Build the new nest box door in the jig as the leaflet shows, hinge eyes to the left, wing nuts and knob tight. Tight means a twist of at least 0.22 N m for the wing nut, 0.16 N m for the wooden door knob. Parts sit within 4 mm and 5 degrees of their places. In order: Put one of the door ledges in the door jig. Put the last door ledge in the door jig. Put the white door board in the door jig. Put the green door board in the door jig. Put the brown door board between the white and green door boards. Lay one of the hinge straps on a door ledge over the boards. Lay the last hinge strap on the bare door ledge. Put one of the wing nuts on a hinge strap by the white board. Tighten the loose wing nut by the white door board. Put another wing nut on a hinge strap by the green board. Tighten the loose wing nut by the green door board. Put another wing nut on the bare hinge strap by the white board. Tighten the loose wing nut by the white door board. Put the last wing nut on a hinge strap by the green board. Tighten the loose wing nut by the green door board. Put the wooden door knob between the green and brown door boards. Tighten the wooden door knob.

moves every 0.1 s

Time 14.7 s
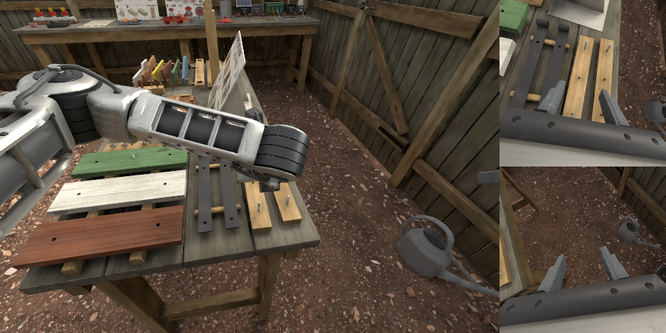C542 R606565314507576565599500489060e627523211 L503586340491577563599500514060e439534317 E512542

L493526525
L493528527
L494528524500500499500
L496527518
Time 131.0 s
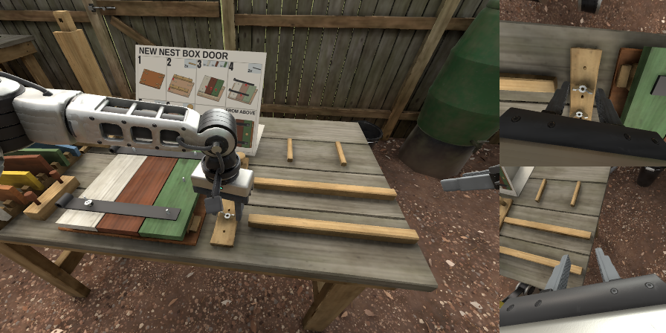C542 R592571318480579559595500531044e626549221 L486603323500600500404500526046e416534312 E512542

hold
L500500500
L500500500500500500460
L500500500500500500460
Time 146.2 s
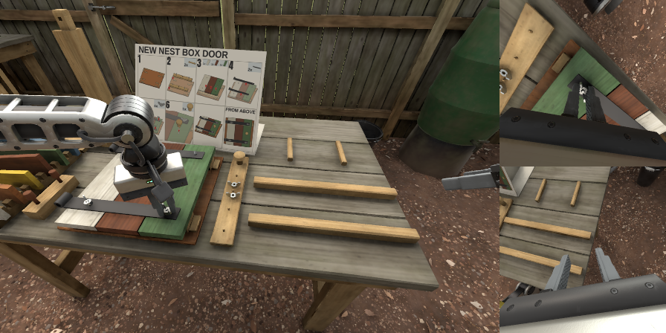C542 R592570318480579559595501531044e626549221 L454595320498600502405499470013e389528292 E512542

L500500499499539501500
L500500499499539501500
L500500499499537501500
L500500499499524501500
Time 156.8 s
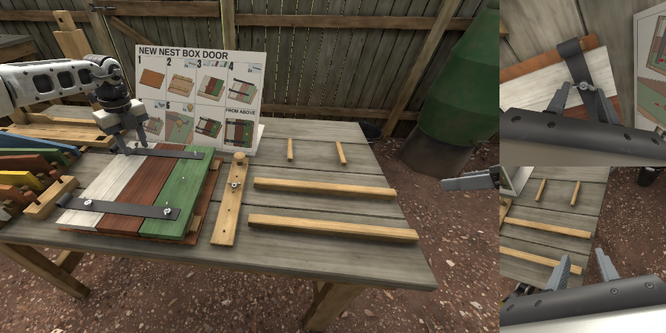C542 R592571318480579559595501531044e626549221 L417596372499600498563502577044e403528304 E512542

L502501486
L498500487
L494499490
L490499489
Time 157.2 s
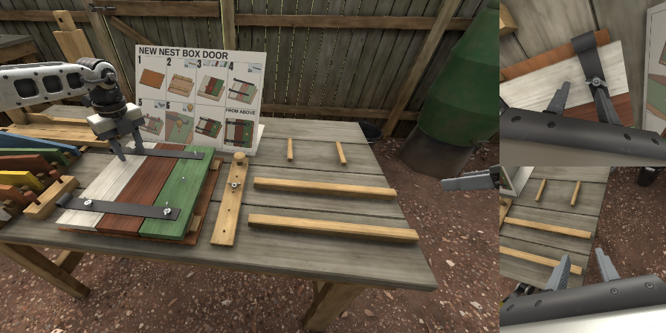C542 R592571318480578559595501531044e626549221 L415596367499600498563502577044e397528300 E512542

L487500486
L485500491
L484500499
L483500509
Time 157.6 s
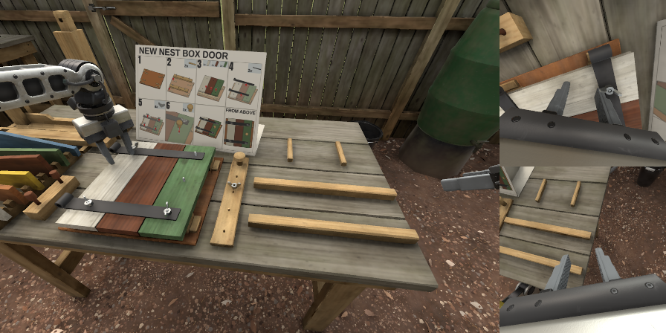C542 R592571318480578559595501531044e626549221 L409596365499600498563502577045e393528296 E512542

L481500516
L485500518
L495501516
L507501515
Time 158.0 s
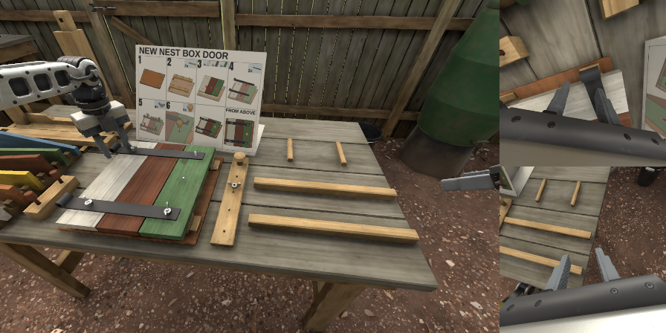C542 R592571318480578559595500531044e626549221 L405596372499600498563502577044e398529301 E512542

L513500515
L515500510e513497509
L517500502
L520500491
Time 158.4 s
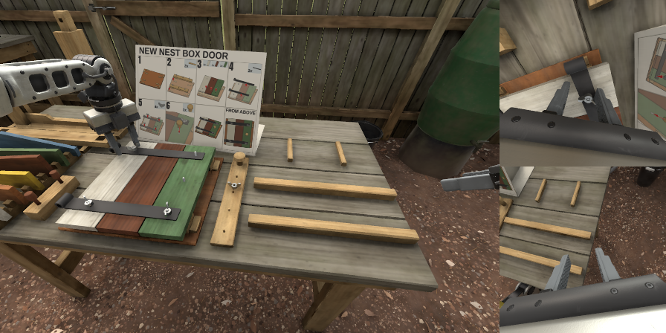C542 R592571318480579559595500531044e626549221 L411596374499600498563502578044e403529305 E512542

L520500484
L514500482
L503499485
L493500485
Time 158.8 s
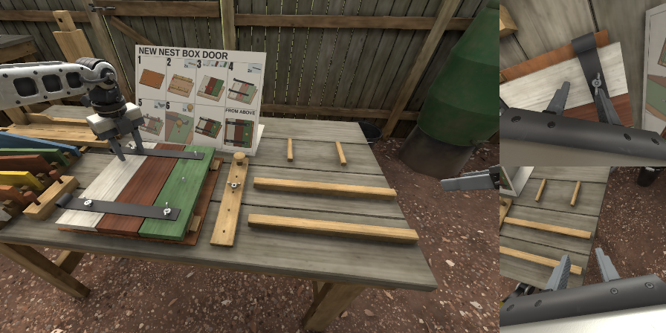C542 R592571318480579559595501531044e626549221 L415596367499600499563502577045e398527300 E512542

L487500485
L483500491
L482500499
L481500509
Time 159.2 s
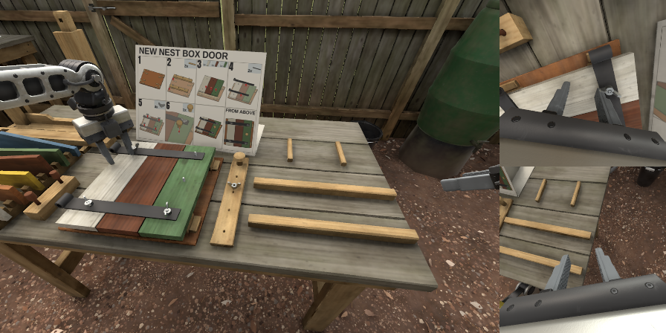C542 R592571318480578559595501531044e626549221 L409596365499600498563502577045e393527297 E512542

L481500516
L487500518
L498501516
L508500516
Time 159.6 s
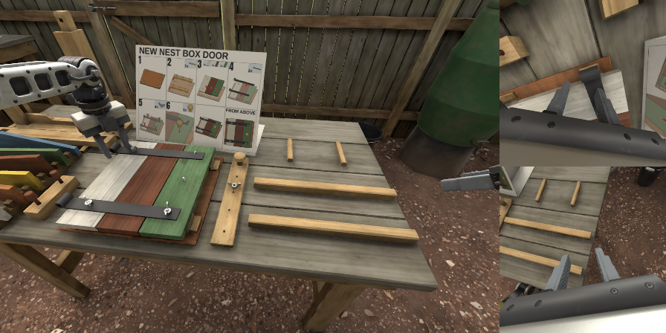C542 R592571318480578559595500531044e626549221 L405596372499600498563502577044e399529301 E512542

L512500515
L510500511
hold
hold
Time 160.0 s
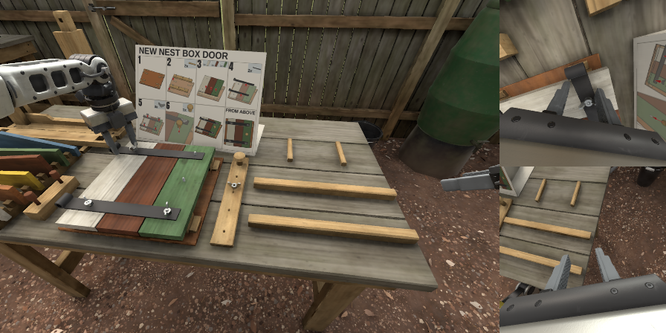C542 R592571318480579559595500531044e626549221 L408596375499600498563502577044e404529305 E512542

hold
L507500498
L513500495
L519500488
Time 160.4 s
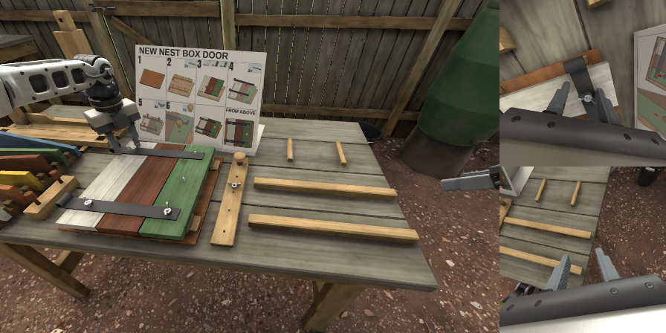C542 R592571318480579559595500531044e626549221 L411596374499600498563502578044e403529304 E512542

L519500483
L513500482
L502500484
L492500485
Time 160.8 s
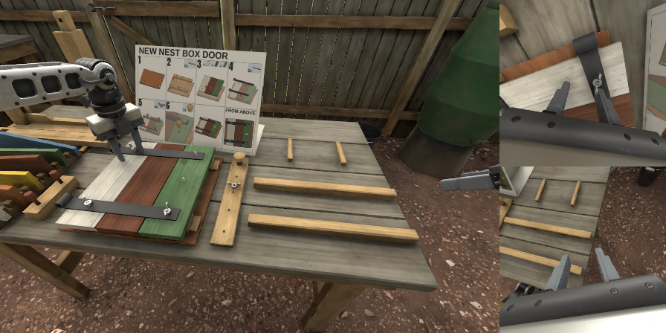C542 R592571318480579559595501531044e626549221 L415596367499600499563502577045e397527300 E512542

L486500486
L483500493
L482500502
L482500511
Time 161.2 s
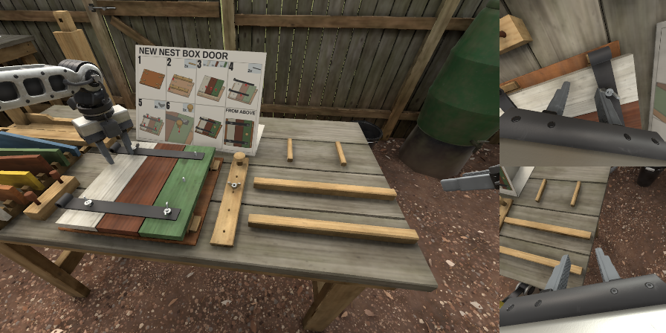C542 R592571318480578559595501531044e626549221 L408596365500600498563502577045e393528297 E512542

L482500516
L487500518
L499500516
L509500515
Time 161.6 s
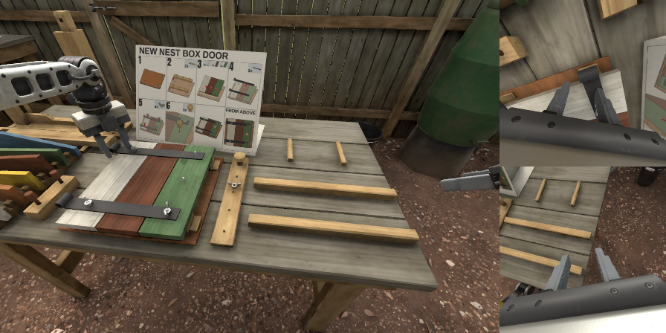C542 R592571318480578559595500531044e626549221 L405596372499600498563502577044e399529302 E512542

L514500514
L517500507
L519500498e500493499
L519500489e492491494
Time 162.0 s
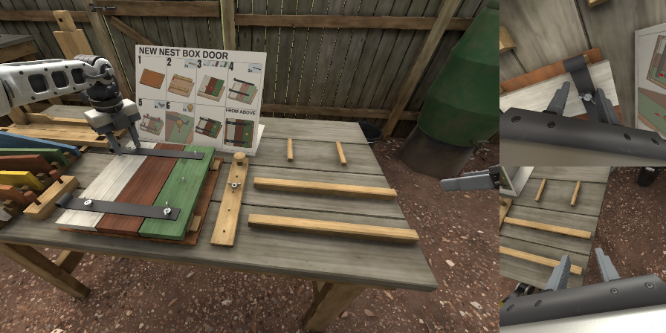C542 R592571318480579559595500531044e626549221 L412596373499600498563502578044e403529304 E512542

L519500483e487493490
L510500482e485497488
L499500484
L490500485
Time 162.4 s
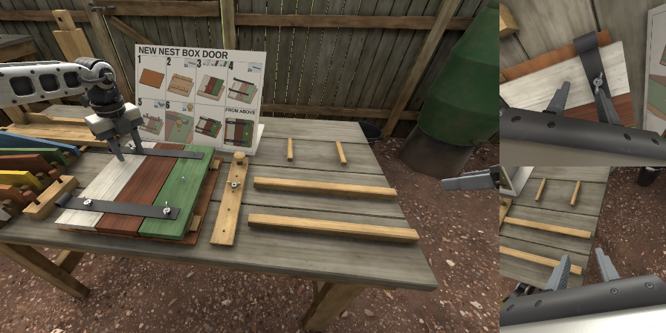C542 R592571318480579559595501531044e626549221 L415595367499600499563502577045e397526300 E512542

L485500487
L482500495
L482500504
L482500512
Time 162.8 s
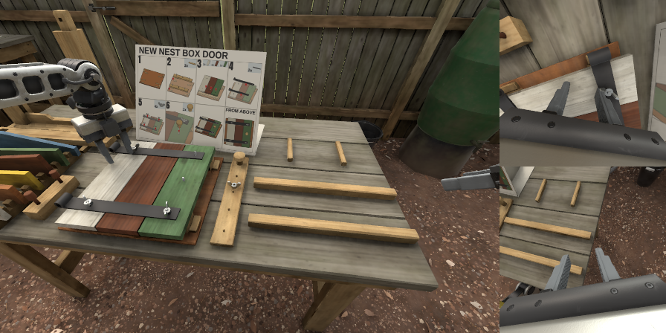C542 R592571318480578559595501531044e626549221 L408595366500600498564502577045e394527297 E512542

L483500517
L490500518
L502500517
L510500515
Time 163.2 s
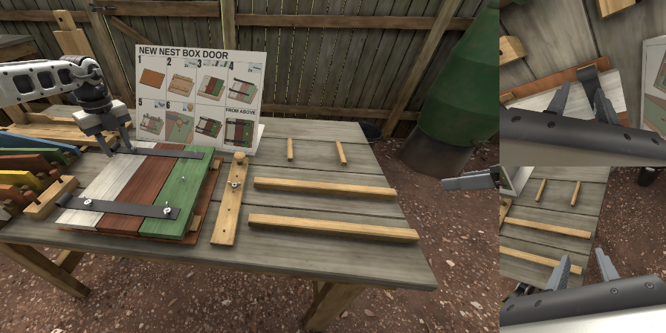C542 R592571318480578559595500531044e626549221 L405595373499600498563502577044e400528302 E512542

L514500512
L518501503
L520500496
L515500498
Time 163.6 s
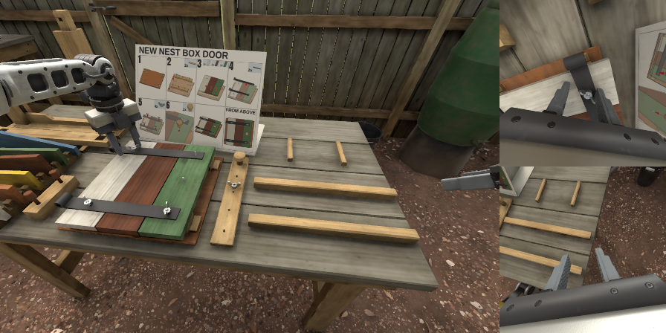C542 R592571318480579559595500531044e626549221 L412596373499600498563502578044e403528304 E512542

L511500503
L505501504
hold
L500500500
L500500500500500500460
L500500500500500500460
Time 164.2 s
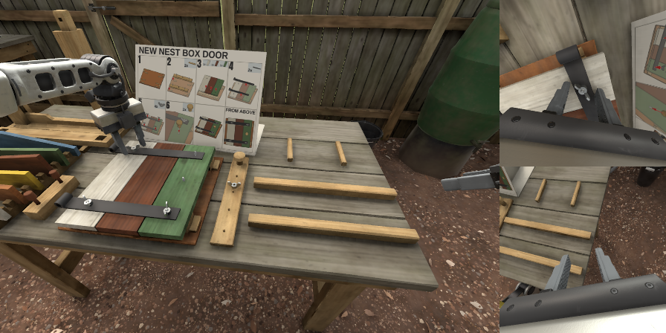C542 R592571318480579559595500531044e626549221 L414596375499600498563502578044e404528305 E512542

L500500500500500500460
hold
hold
hold
L500500500500500500472
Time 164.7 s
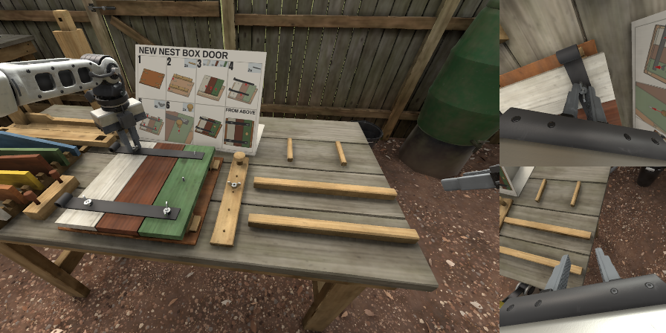C542 R592571318480578559595500531044e626549221 L414596375499600498563502578013e404528305 E512542

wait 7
L499500500
hold
hold
L499500500500520500500
L499500500500539500500
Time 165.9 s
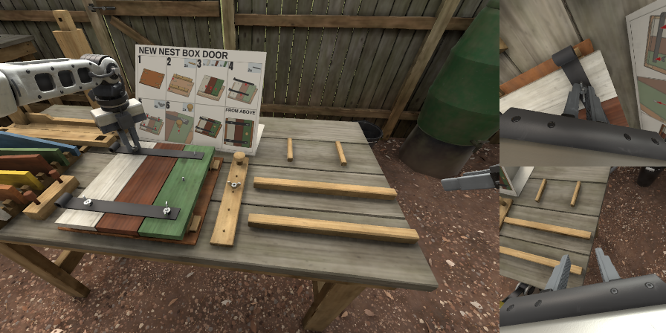C542 R592571318480578559595501531044e626549221 L414596375499600498577502564012e404528305 E512542

L499500501500547499500
L499500501499548499500
L499500501499548499500
L499500501500548499500
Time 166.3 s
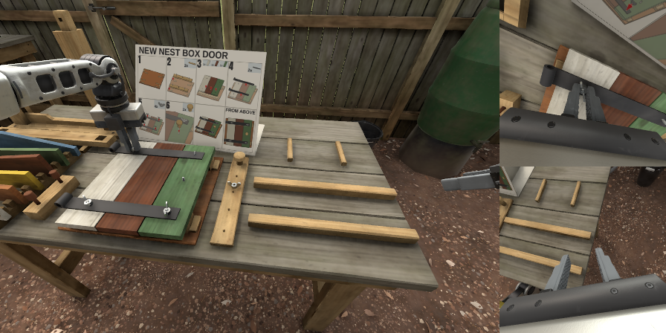C542 R592571318480578559595501531044e626549221 L414596375499600497600501499012e404529305 E512542

L499500501500548499500e500498499
L500500501500548499500
L500500501500544499500
L500500501500540499500
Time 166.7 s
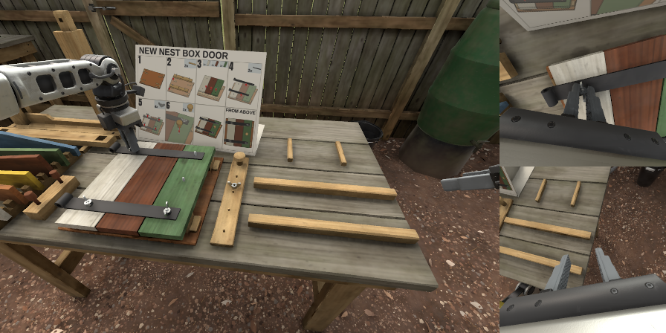C542 R592571318480578559595500531044e626549221 L414596375499600498579500438012e404529305 E512542

L500500501500539499500
L500500500500539499500
L500500500500539499500
L501500500499539499500
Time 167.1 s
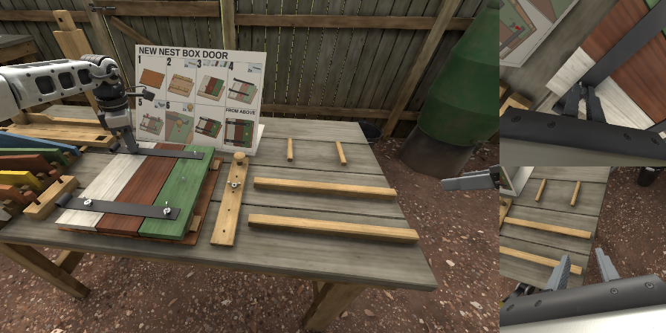C542 R592571318480579559595500531044e626549221 L414596375498600499534499406013e404530305 E512542

L501500500499539499500
L501500500499537499500
L500500500499525499500
hold
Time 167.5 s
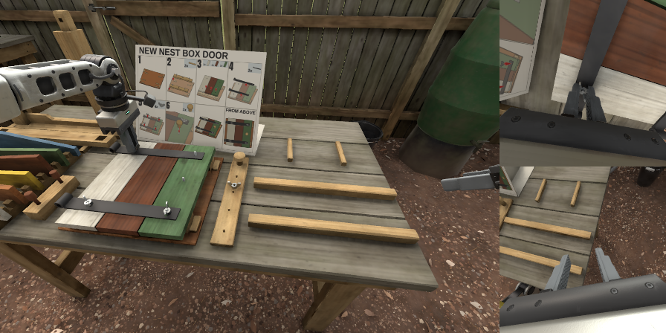C542 R592571318480578559595500531044e626549221 L414596375498600498495498400013e404531305 E512542

hold
hold
L500500500500503499533
hold
hold
